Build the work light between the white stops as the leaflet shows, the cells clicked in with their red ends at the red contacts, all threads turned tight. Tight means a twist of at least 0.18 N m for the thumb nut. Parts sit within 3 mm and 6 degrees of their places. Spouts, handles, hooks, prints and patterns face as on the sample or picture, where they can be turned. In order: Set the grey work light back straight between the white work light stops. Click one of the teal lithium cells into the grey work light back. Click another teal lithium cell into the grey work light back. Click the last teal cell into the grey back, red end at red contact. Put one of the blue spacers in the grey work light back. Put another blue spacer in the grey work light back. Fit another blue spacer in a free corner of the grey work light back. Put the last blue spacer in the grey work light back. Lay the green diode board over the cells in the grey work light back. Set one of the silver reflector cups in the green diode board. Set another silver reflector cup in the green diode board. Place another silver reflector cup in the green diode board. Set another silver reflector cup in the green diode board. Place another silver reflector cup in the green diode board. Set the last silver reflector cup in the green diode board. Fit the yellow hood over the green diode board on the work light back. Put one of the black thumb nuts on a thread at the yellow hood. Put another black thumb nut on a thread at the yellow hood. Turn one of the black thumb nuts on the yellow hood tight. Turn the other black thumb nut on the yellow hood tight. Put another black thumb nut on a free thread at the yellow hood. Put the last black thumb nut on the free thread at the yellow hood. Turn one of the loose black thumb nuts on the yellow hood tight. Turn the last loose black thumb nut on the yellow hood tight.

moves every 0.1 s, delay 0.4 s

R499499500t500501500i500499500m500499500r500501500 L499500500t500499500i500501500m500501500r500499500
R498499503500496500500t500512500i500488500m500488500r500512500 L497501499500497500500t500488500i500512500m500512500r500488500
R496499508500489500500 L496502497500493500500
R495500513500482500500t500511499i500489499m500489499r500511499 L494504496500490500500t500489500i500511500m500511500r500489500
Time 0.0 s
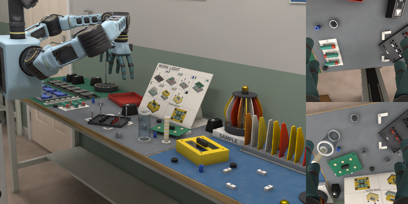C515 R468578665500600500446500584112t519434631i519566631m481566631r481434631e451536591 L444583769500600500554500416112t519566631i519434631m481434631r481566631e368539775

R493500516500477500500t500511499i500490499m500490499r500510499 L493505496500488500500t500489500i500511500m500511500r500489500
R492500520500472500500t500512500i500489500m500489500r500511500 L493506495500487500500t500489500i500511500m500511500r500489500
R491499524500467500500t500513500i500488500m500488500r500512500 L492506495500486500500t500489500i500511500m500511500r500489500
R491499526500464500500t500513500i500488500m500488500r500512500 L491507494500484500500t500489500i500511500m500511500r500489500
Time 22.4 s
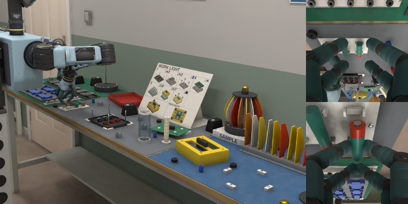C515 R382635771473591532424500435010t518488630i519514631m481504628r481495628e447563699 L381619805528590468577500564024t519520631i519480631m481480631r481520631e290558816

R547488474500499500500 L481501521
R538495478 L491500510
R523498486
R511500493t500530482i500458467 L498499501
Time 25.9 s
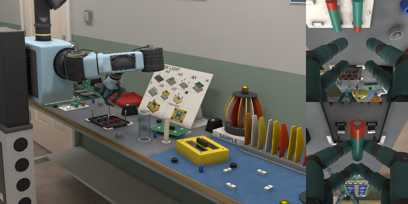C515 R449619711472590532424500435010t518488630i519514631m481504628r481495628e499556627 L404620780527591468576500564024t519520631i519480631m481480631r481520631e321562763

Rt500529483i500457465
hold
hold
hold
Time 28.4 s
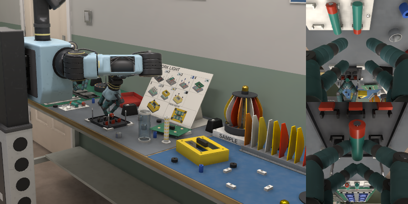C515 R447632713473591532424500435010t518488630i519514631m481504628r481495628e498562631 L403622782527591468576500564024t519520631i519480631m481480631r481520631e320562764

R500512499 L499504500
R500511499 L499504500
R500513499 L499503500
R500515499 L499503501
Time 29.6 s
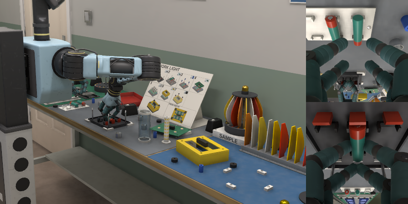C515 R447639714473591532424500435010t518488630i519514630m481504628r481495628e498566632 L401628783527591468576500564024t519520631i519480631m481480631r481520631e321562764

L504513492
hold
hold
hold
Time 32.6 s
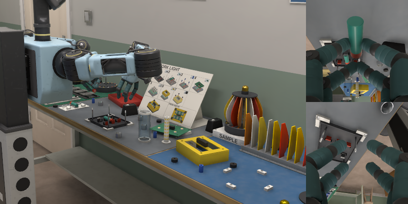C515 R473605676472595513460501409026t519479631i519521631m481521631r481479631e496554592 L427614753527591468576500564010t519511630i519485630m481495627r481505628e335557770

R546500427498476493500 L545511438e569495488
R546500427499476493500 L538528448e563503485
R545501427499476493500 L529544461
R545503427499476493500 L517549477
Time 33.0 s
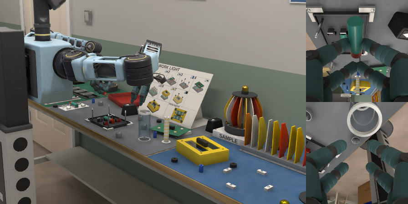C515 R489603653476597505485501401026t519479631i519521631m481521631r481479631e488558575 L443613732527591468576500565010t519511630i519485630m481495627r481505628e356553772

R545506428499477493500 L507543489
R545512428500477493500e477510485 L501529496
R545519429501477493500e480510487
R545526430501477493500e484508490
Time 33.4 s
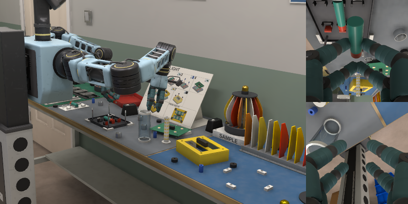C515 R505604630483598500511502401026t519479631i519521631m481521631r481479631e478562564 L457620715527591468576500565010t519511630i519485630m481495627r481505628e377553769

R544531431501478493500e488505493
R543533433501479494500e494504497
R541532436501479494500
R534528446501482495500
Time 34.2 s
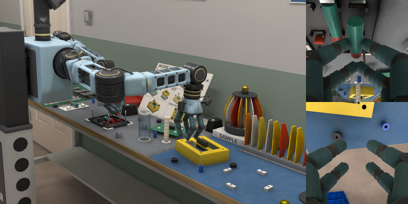C515 R536617586496600499558502418026t519479631i519521631m481521631r481479631e468566556 L459632712528591468576500565010t519511630i519485630m481495627r481505628e381558767

R500500498
hold
hold
hold
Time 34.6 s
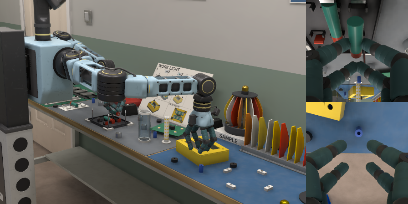C515 R543623576499600501567501426026t519479631i519521631m481521631r481479631e469566557 L459632712528591468576500565010t519511630i519485630m481495627r481505628e381558767

hold
R498499501 L498500502
L497500502
R498499501
hold
L499499500
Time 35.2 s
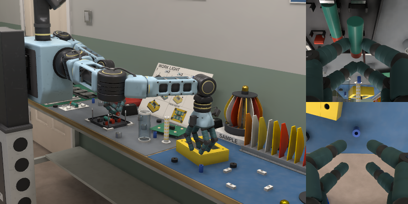C515 R543623575500600500567500426026t519479631i519521631m481521631r481479631e469566557 L459632712528591468576500565010t519511630i519485630m481495627r481505628e381558767

L499499500
hold
L499501501499500502500
L500504503496500506500
L501505503494501508500
L501505503494501507500
L500505502495501505500
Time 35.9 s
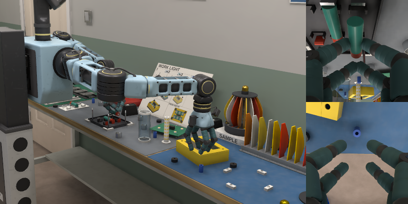C515 R543623575500600500567500426026t519479631i519521631m481521631r481479631e469566557 L459632712528591468576500565010t519511630i519485630m481495627r481505628e381558767

L499506501
L499508501
L499510500
L499511500
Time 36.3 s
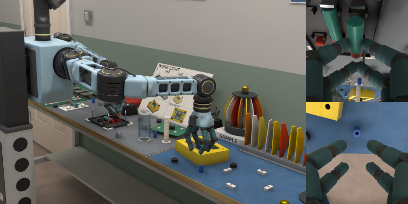C515 R543623575500600500567500426026t519479631i519521631m481521631r481479631e469566557 L459634713521591463576509564010t519511630i519485630m481495627r481505628e382560767

L499511500
L499511500
L498513500t500473484i500542468
L498513500
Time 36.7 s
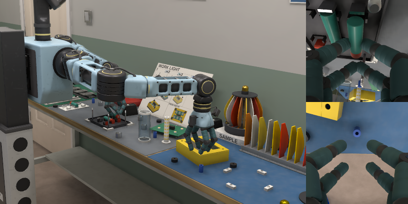C515 R543623575500600500567500426026t519479631i519521631m481521631r481479631e469566557 L459636713519590460576512564010t519511630i519485630m481495627r481505628e383563767

hold
R499499501 L499507500t500472483i500541470
L499502500
L499499500
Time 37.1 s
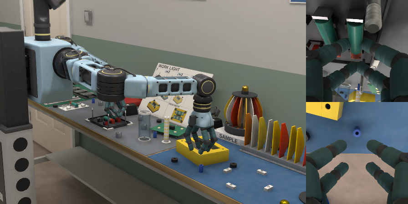C515 R543623575500600500567500426026t519479631i519521631m481521631r481479631e469566557 L459639713519590461576512564010t518511630i519485630m481495627r481505628e384564766

L498498500
L498498500
hold
hold
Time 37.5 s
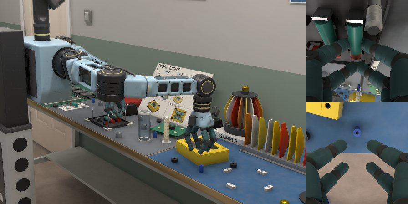C515 R543623575500600500567500426026t519479631i519521631m481521631r481479631e469566557 L459639713518590461576512564010t518511629i519485630m481495627r481505628e384564766

hold
Lt500478488i500534479m500525482r500474481
Lt500492497i500513495m500509495r500490495
Lt500501500i500499500m500499500r500501500
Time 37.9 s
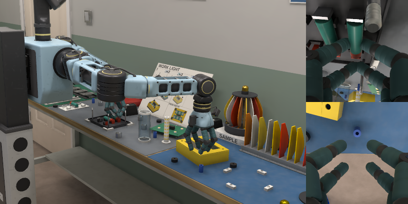C515 R543623575500600500567500426026t519479631i519521631m481521631r481479631e469566557 L459639713519590461576512564010t518511629i519485630m481495627r481505628e383564766

L499499500t500503500i500497500m500497500r500503500
Lt500503500i500497500m500497500r500503500
hold
Lm500499500
L499498500501500499500t500502501i500501500m500495502r500506502
L498492500504500495500m500493502r500508502
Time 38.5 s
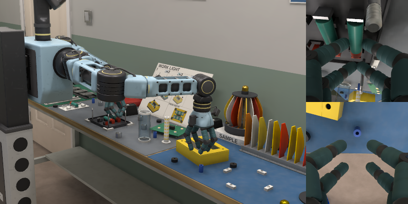C515 R543623575500600500567500426026t519479631i519521631m481521631r481479631e469566556 L459639713519590461576512564016t518514630i519482631m481492628r481507628e383564766

L496484500508499490500t500503500i500501500m500493502r500508502
L490472504507500491500t500502500m500494502
L483462512504500494500r500503501e474474509
L475453523r500502501
L466449532
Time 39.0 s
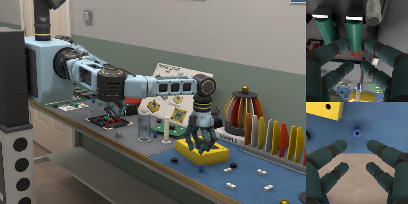C515 R543623575500600500567500426026t519479631i519521631m481521631r481479631e469566557 L459638713521590463576508564019t518516631i519482631m481487629r481514630e383563767

L458450540500500500500i500499500
L452455545r500501500
L448466549
L445477553
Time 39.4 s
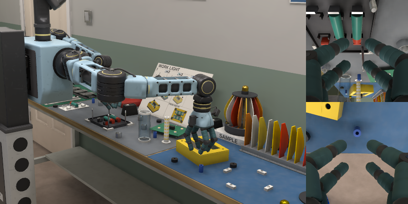C515 R543623575500600500567500426026t519479631i519521631m481521631r481479631e469566557 L454625718528591468576499565020t518518631i519482631m481482631r481517631e375556769

L443488555
L442495556
L441502556
L441507556500500501500
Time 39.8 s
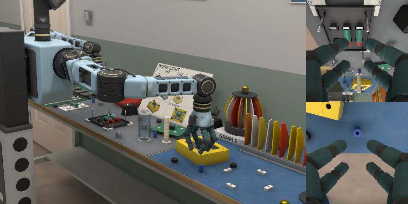C515 R543623575500600500567500426026t519479631i519521631m481521631r481479631e469566557 L439612732528590468576499565021t518518631i519481631m481482631r481518631e353552772

L443516555
L445526553
L448536549
L452541545
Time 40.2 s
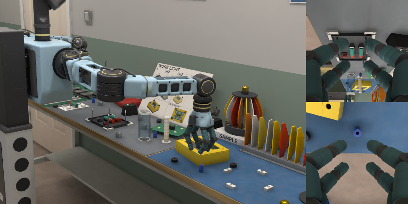C515 R543623575500600500567500426026t519479631i519521631m481521631r481479631e469566557 L420610750529590468576499565021t518518631i519481631m481482631r481519631e330557768

L461539537
L470532528
L481520517
hold
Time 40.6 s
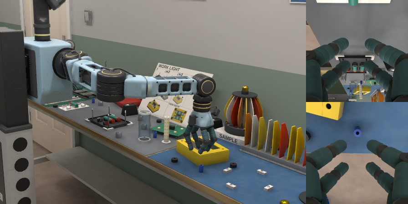C515 R543623575500600500567500426026t519479631i519521631m481521631r481479631e469566557 L403618767529590468576499565021t518518631i519481631m481482631r481519631e316563761

hold
hold
L498500500
hold
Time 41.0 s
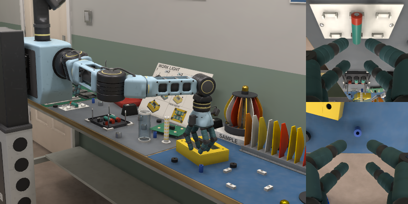C515 R543623575500600500567500426026t519479631i519521631m481521631r481479631e469566557 L394628775528590468576500565021t518518631i519481631m481482631r481519631e312564758

R499500499t500502499i500496499m500495499r500504499 L499501499t500502500i500499500m500498500r500502500
R498502497500499500500t500510497i500484495m500484495r500516495 L501503498500500501500
R497507496t500505499i500492498m500492498r500508498 L503508496r500501500
R497514497t500512496i500482493m500482493r500518493 L505514493
R498519498t500495502i500508503m500508503r500492503 L507519491
R499521499 L508522489
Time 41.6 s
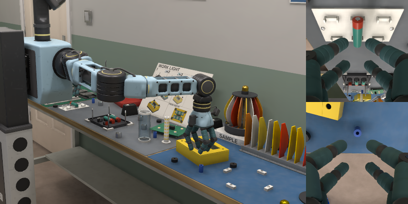C515 R543623575500600500567500426023t519480630i519519630m481519630r481481630e469566557 L393629776528591468576500565022t518519631i519481631m481481631r481519631e312564757

R499525499r500488504 L507521490
R499530499 L505517491
R498531499 L503511494
R498527499
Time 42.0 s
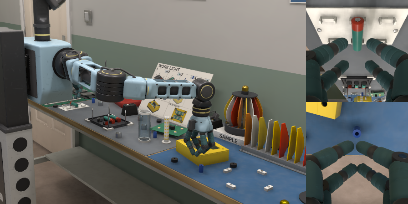C515 R543628574500600500568500427008t519486629i519510628m481510628r481490628e469566556 L395633774527591468576501565024t518520631i519480631m481480631r481520631e313564759

R499518500
R499509500
R499503500
hold
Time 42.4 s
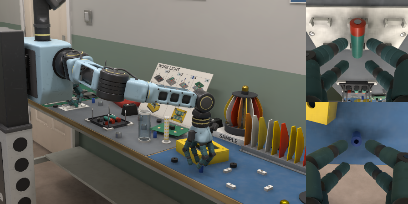C515 R543637574500600500568500427022t519481631i519519631m481519631r481481631e470566557 L397639771527591468576500565024t518520631i519480631m481480631r481520631e315564760

hold
hold
Rt500504500i500495500m500495500r500505500 Lt500496500i500504500m500504500r500495500
L500500499
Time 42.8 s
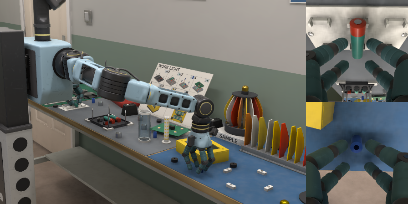C515 R543641574500600500568500427022t519481631i519519631m481519631r481481631e471566558 L397639771527591468576500565024t518520631i519480631m481480631r481520631e316565760

Rt500504500i500495500m500495500r500505500 Lt500496500i500504500m500504500
Rt500504500i500495500m500495500r500505500 Lt500496500i500504500m500504500r500495500
Rt500504500i500495500m500495500r500505500 L499500500t500496500i500504500m500504500r500495500
Rt500499500i500500499m500495500r500505500 Lt500501500i500499500m500504500
Ri500500499m500495500r500505500 Lt501500500i500501500m500501500r500499500
Rm500495500r500505500 Lt500494498i500511496m500508497r500492497
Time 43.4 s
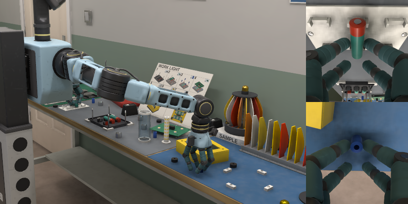C515 R542641574500600500568500427014t519484631i519515631m481515631r481485631e471566558 L397639771527591468576500565017t518516631i519484631m481484631r481516631e316565760

Rm500495500r500505500 Lt500487495i500520492m500516492r500484492
R499498500t500504499i500495498m500495498r500504498 L499499500t500484493i500524488m500521489r500479488
R499491500t500511496i500485494m500487493r500513493 L499492500m500516491r500484491
R499482500t500516493i500477489m500479487r500521487 L500483498500502499500t500484493i500524488
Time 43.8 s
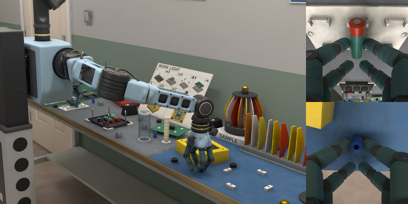C515 R542641574500600500568500427014t519484631i519514631m481509631r481491631e471566558 L397639771527591468576500565016t518516631i519484631m481488631r481512631e316565760

R499467500t500515493i500477488m500478486r500522487 L504470490500512499500
R499455500m500479487 L510459479500525499500
R499452500t500514494 L517452466500542500500
R499457499 L522451455500555500500
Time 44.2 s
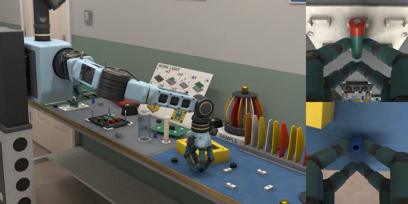C515 R543640574500600500568500427011t519486631i519513630m481506631r481494631e470566558 L397639771527591468576500565011t518514630i519486631m481494628r481505628e315564760

R500471499 L526457449500563500500
L527465447500567500500e568482524
L527476448500569500500e577482520
R499498500 L527485449500569500500
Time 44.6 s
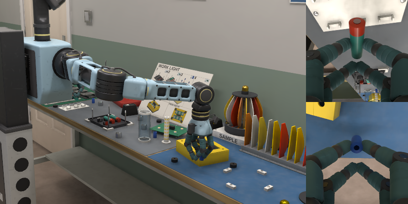C515 R542628574500600500568500427009t519487630i519512630m481505630r481494630e468565556 L400627765520591463589499546011t518513630i519486631m481494628r481505628e318563762

L527493450499568501500
R498499500 L528497451499568500500
L530499452499568500500
L531500452499568500500e585494478
